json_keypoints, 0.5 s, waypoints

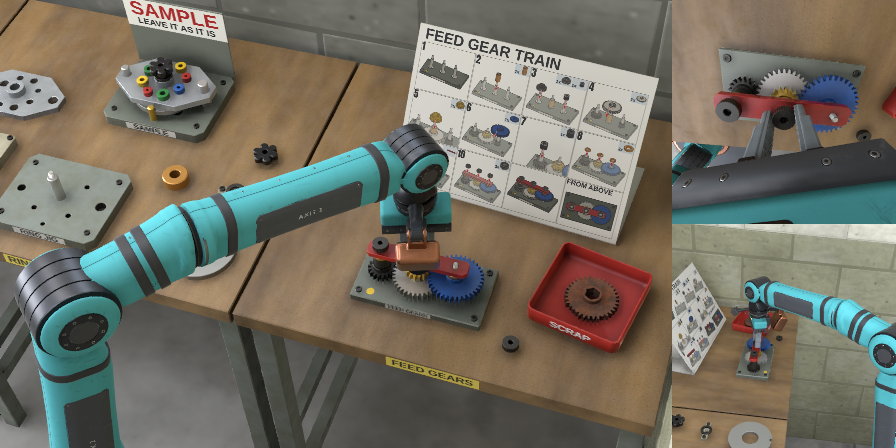R 559 -410 99, 0 0 -100, 35 -94 0, 27. Camera -524 -809 1565, 57 29 -77, 36 -93 -8
{"arm": {"points": [558.5, -409.7, 219.3, 550.6, -388.0, 99.3, 566.7, -431.8, 99.4]}}

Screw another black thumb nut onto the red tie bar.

{"arm": {"points": [558.8, -409.9, 218.8, 568.3, -391.0, 98.7, 548.9, -429.0, 98.8]}}
